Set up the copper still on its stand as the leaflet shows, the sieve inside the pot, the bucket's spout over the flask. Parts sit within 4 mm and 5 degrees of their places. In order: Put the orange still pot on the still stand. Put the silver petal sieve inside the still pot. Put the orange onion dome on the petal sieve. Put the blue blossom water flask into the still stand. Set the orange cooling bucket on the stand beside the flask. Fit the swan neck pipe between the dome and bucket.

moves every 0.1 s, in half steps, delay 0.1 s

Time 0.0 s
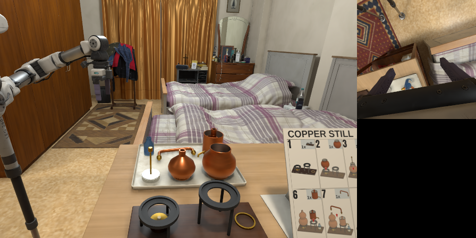C520 R407562482500600500500500600110e324535495

hold
B504499500
B513496500
B525491500
B537487499
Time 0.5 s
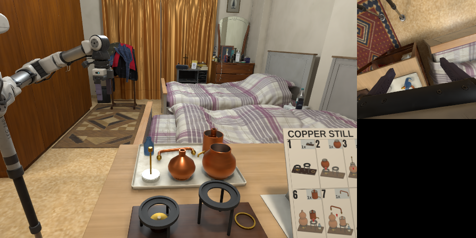C520 R410562481500600500500501600110e326535495

B548484499
B555482499
B559480500
B560480500
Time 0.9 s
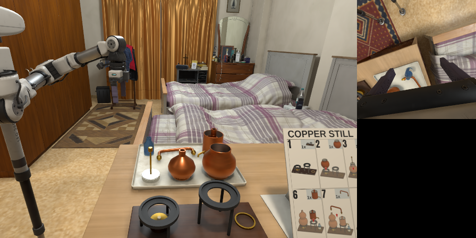C520 R435562472500600500500500600110e351535486

B558480500
B553482499
B546484499
B536488499
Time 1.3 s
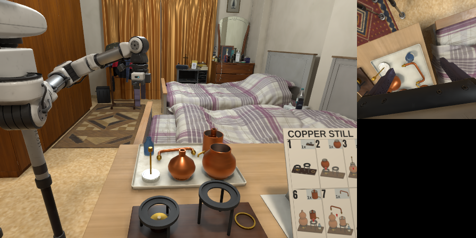C520 R458562464500600500500500600110e375535478

B525492500
B512496500
hold
hold
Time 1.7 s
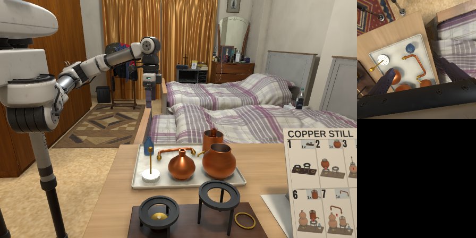C520 R465562462500600500500500600110e382535476

hold
hold
hold
hold
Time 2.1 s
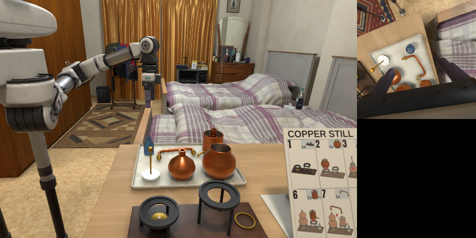C520 R464562462500600500500500600110e381535476

R510488494500496500500e506470494
R526480486500492500500e516448490
R550490472500484500500e542454492
R572508460500478500500e570472496
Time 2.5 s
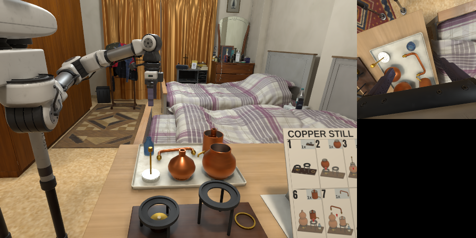C520 R468560460500600500496500600110e383530475

R588524452500474500500
R592530448500472498496
R592532448500470498500
R594530450500470498500
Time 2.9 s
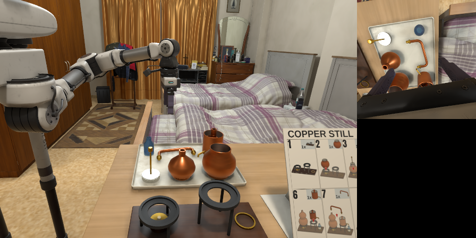C520 R487565450500600500476500597110e400525474

R594528448500472500500
R594528448500472498500
R594526448500470498500
R596524448500470498500
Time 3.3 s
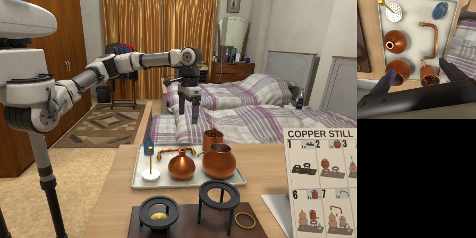C520 R509572437500600500453500588106e425525467

R596522446500470498500
R594522448500470498500
R588526452500472500500
R578532458500476500500
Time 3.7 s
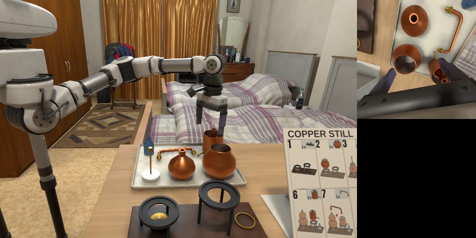C520 R529576426499600500435500576106e445527456

R552538472500484498500
R526536486500492498500
R510522496
hold
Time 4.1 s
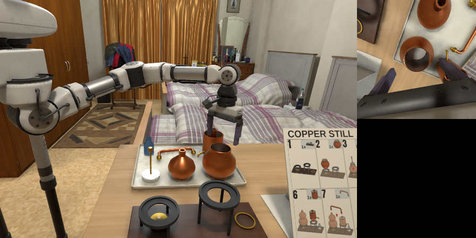C520 R537583422500600500429500571106e452531452

R500502500
hold
hold
hold
R498516500
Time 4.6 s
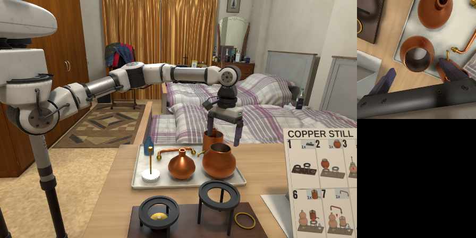C520 R537583422500600500429500571106e452531452

R498532502502500500500
R498544504
R498544502
R498538502
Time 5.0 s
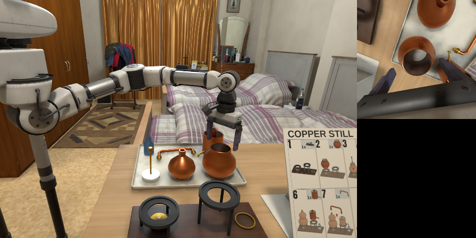C520 R536589423500600500430500571106e452533453

R500528500
R500516500
R500506500
hold
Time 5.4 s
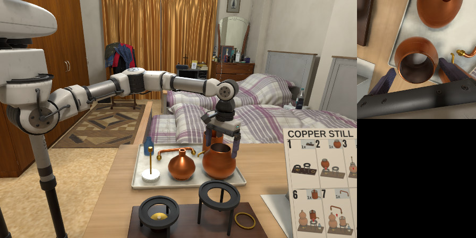C520 R536596423500600500429500571106e452536453

R500500500500500498460
R500500500500500500460
R500498500500500500460
R500500500500500500460
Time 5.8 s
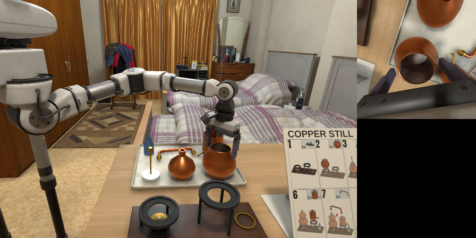C520 R536596423500600500429500571105e451536454

R500500500500500500460
R500500500500500500460
R500500500500500500490
R500500500500500500490
R500500500500500500490
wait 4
R500478500
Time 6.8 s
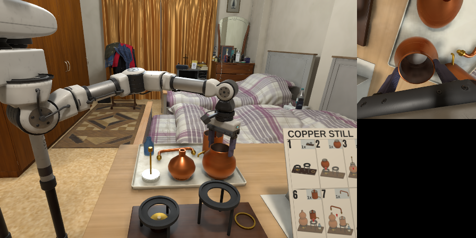C520 R536595423500600500430500571079e451536454

R496454494
R480432474500498500500
R462422452500494500500
R452424436500492500500
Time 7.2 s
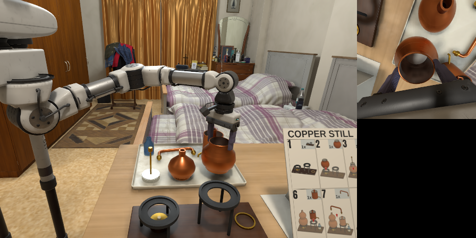C520 R533586419500600500429500570079e450532453

R446434426500492500500
R442444420500492500500
R438450418500492500500
R438452418498492500500e490458488
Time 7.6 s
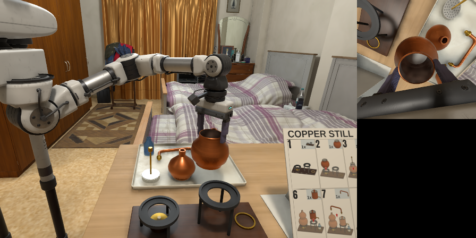C520 R522572403500600501424500566079e447523453

R438456416498490500500e494462486
R436462414500490500500e510492488
R434468412500490500500e516498486
R434476412498490502500e514486480
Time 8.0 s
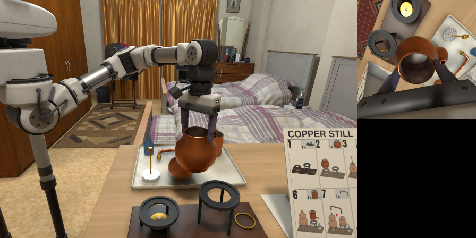C520 R507563383501600501419500559079e447517450

R434484410498492502500e516480474
R434498410500492500500e530506474
R436514414500490500500e536514470
R442534422498490500500
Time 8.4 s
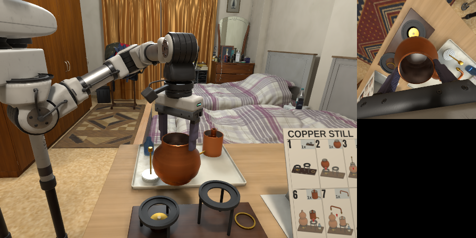C520 R493563364500600500415500553079e453516444

R452550432498492500500
R468552456
R486542480
R496524496
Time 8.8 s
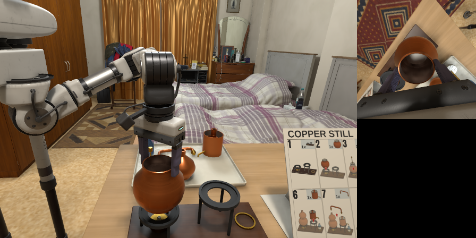C520 R486573354500600500414500550079e457517440

hold
hold
hold
R502504502
R502512504
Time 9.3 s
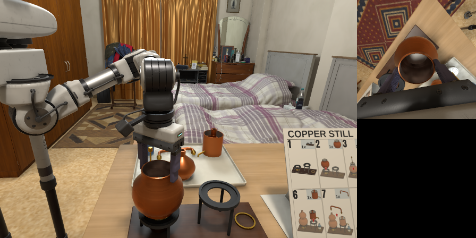C520 R486575354500600500414500550079e458519440

R502516504
R500514502
R500514502
R500512502
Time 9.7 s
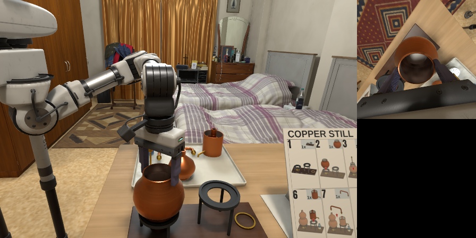C520 R486579355500600500414500550079e458521441

R500506500
hold
hold
hold
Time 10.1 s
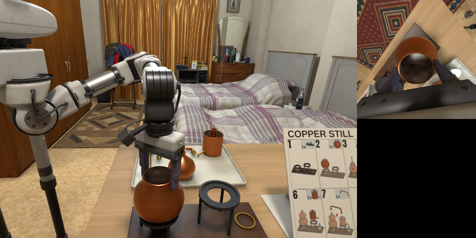C520 R486580355500600500414500550079e458521441

R500500500500500500527
hold
hold
hold
hold
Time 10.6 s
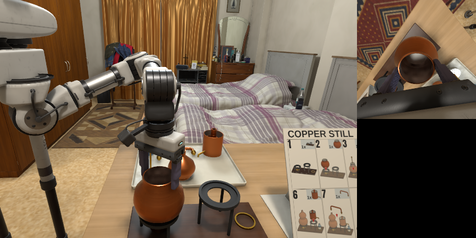C520 R486580355500600500414500550094e458521440

hold
hold
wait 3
R498480500
R498460508
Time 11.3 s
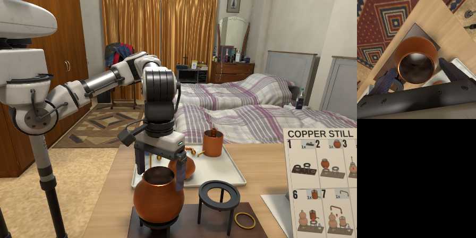C520 R486580355500600500414500550106e458520441

R490454538
R482464572
R476484594
R476500602500500500460
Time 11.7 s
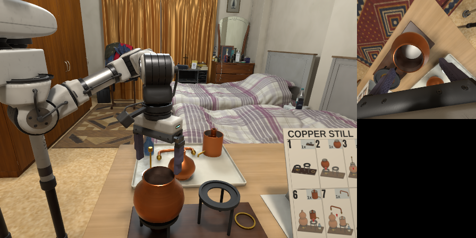C520 R484572363500600500414500551106e452519447

R476512604500500502460
R474518604500500502460
R474520604
R474520602502500500500
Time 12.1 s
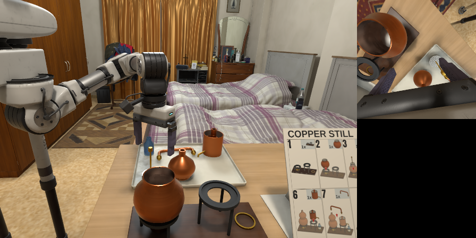C520 R479574385500600499414501551106e434525463

R476524598502500500460
R478528590502500500460
R484532564502500500472
R492532536
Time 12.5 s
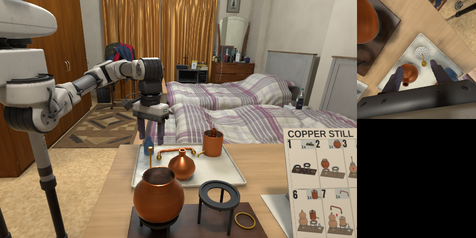C520 R473579405500600499414501551063e414533473

R498520514
hold
hold
R500500498
hold
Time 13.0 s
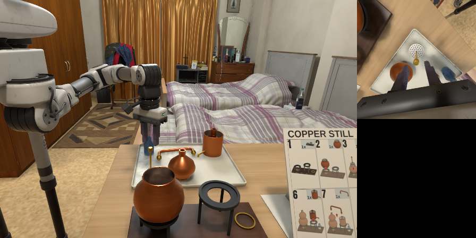C520 R472583410500600500414500551038e410536475

hold
hold
R500516500500500502500
R502534500
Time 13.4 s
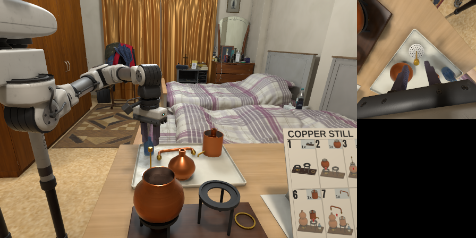C520 R472584410500600500414500551038e410537475

R502540500
R500532500
R498518500
hold
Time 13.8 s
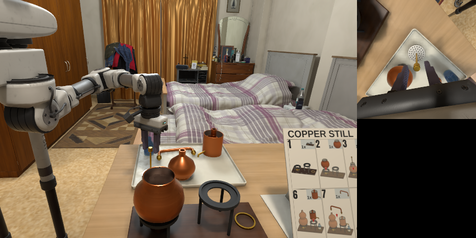C520 R472591410499600500414499551038e411540475

hold
R502500500498500500462
hold
hold
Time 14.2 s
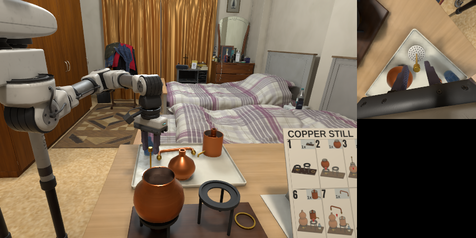C520 R472591410500600499414500551038e410540475

hold
hold
hold
hold
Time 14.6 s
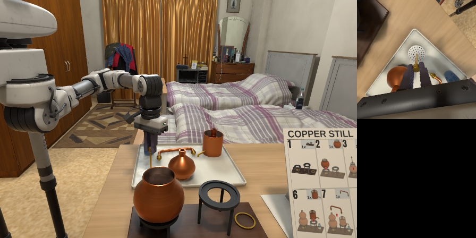C520 R472591410500600499414500551014e410540475

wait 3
R500480500
R500454500
R500428494
R502410484
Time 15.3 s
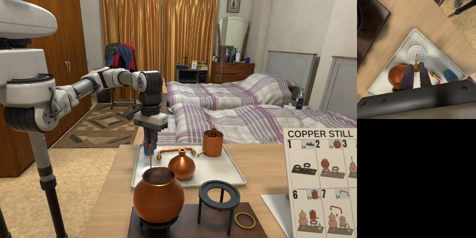C520 R472585410500600499414500551014e411536474

R508402470
R510404458
R512412444e546434466
R516420432
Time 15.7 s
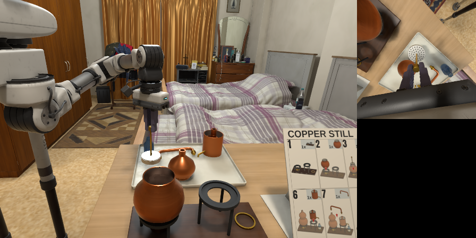C520 R474564403500600499414500551014e419523469

R518428424
R520434418
R522442414
R522448410500500498500
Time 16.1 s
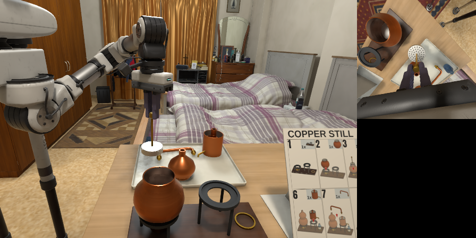C520 R478550389499600500414500551014e428513461

R522456406e576476432
R524466402e578486428
R526486402e580500426
R522502410e574510432
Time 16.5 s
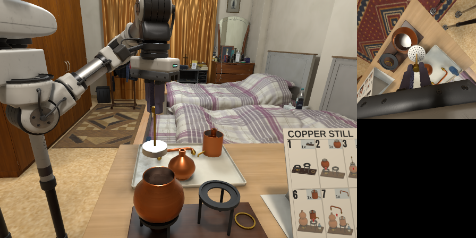C520 R483540366500600500414500550014e448506442

R514520440e550516458
R508530472
R502522492
R500508498
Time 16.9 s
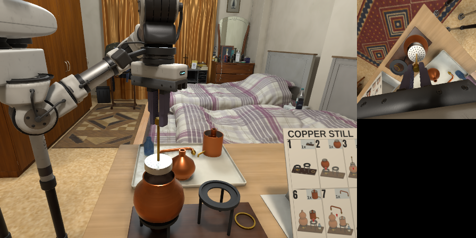C520 R486544355500600500414500550014e455509436

hold
hold
R502508500
R502518500
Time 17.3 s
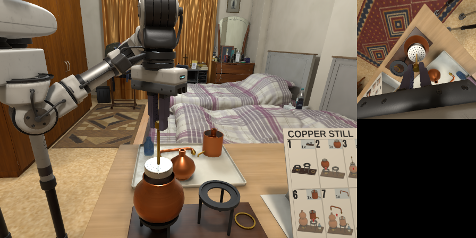C520 R486545355500600500414500551014e455509436

R502526500
R500530500
R500536500
R500542500
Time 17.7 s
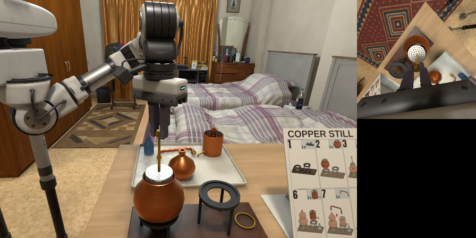C520 R486552355500600500414500551014e456512437

R500558500
R500570500
R500572500
R500566500
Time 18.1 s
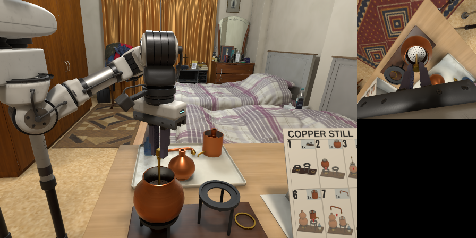C520 R486566354500600500414500551014e458518439

R500548500
R498530500
R498520500
R500516500
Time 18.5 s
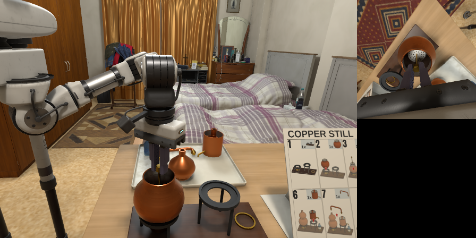C520 R486574354500600500414500551014e459521440

R502510500
R500504500
hold
hold
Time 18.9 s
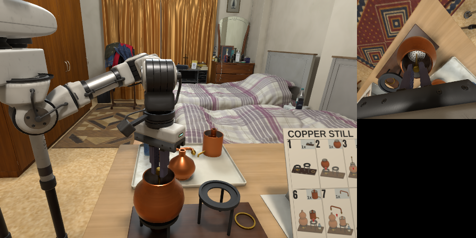C520 R486575355500600500414500551014e459522440

R500502500500500500524
hold
hold
hold
R500500500
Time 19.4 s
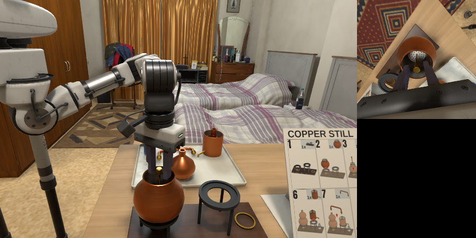C520 R486575354500600500414500551038e459522440

hold
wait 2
R500480500
R502460506
R508458532500492500500
